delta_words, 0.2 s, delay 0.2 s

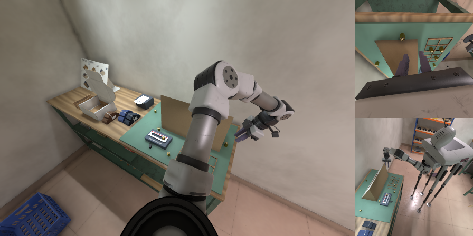R 318 506 394, -42 90 9, -24 -1 -97, 27. Base. Head -9 43. Camera 1479, 0 68 73, 100 0 0

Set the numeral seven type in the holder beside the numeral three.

R right 15 down 57 away 32 tipaway 2 ccw 10 tipleft 4 B500500500
